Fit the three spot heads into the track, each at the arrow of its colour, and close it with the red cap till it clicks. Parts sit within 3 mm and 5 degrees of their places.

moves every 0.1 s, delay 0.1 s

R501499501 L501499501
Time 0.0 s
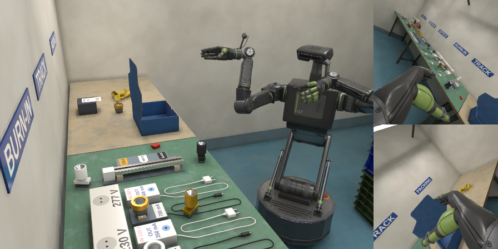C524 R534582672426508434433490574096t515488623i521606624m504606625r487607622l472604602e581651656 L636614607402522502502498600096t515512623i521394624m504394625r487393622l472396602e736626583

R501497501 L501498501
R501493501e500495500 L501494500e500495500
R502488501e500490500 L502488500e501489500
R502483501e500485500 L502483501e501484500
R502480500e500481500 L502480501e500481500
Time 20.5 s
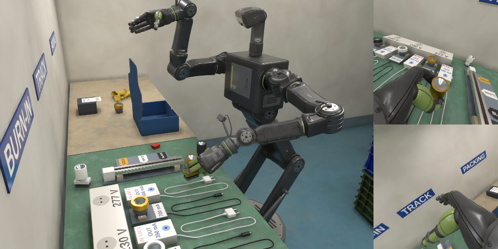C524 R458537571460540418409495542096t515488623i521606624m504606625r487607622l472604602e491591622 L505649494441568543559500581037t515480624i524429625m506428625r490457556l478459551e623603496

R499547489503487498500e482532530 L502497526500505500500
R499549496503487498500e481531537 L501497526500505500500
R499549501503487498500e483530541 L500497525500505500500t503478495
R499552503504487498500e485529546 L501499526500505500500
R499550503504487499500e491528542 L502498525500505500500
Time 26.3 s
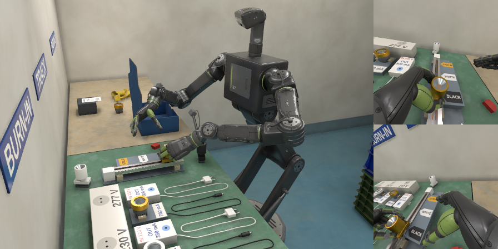C524 R457647565530564429408500462096t515488623i521606624m504606625r487607622l472604602e495648674 L478658531456571555578501562037t516481624i524429625m506428625r490457556l478459551e593616497

L468498489
L467498489
L467498489499500500500
L467497489
L468498489e469492512
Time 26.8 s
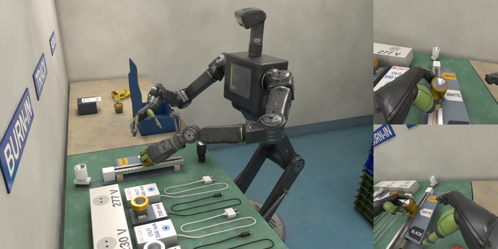C524 R457647565530564429408500462096t515488623i521606624m504606625r487607622l472604602e495648674 L458658524456571555579501561037t516481624i524429625m506428625r490457556l478459551e574614502

L468498489t501477495i497512498m500511497
L468497489
L469498489
L474498491499499501500
L481498493
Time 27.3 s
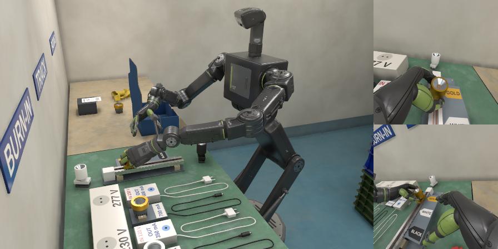C524 R457647565530564429408500462096t515488623i521606624m504606625r487607622l472604602e495648674 L440658519456571555579501562037t515481625i523429626m506428625r490457556l478459551e557614512

L491500496
L499501499
hold
hold
hold
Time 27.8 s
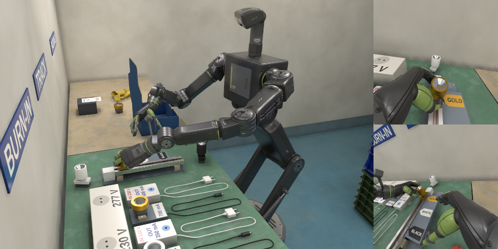C524 R457647565530564429408500462096t515488623i521606624m504606625r487607622l472604602e495648674 L437658517455571555579502562037t516481625i523429626m506428625r490457556l478459551e554615514

L503500501t500477494
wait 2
Lt500483496i500509498m500508497
Lt500494499i500503499m500503499
L503499501t500501500i500499500m500499500
L502498501t500503500i499497500m500497500
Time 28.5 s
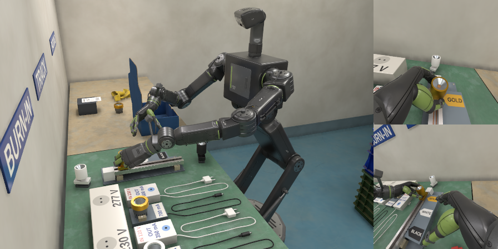C524 R457647565530563429408500462096t515488623i521606624m504606625r487607622l472604602e495648674 L438658518455571554578502562039t516482624i523428626m507427625r490457556l478459551e554615514

L502497501t500505500i499495500m500495500
Lt499508500i500489500m500491500r500502504l500500503
L501497501t499505500i501492500m500493500l500501503
Lt499502500i501496500m500496500r500502507l501502506
Ll500501503
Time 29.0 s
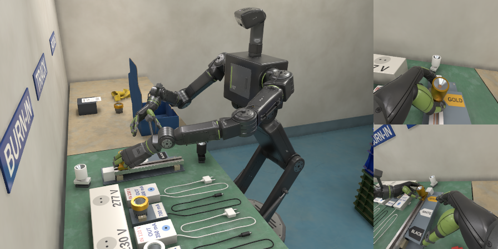C524 R457647565530564429408500462096t515488623i521606624m504606625r487607622l472604602e495648674 L438658517455571554578502562056t515489624i523418626m507418626r490459560l478460555e555614514

Lt500499500r500500504l500500503
Lr500500502l500500502
Lr500500502
L502498502r500500502
Ll500500501
L502498501
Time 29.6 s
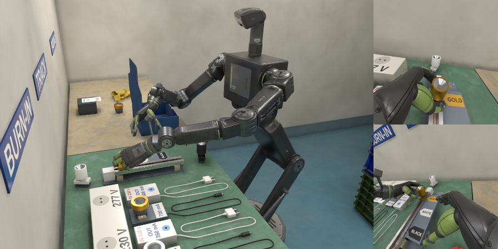C524 R457647565530564429408500462096t515488623i521606624m504606625r487607622l472604602e495648674 L438658518455571555579502562055t515488624i524418626m507418626r490459565l478460558e555614514

hold
hold
R501488501 L506492495l501501501
R501475501 L510484490
R501465500 L514477485
R502461500 L516475483
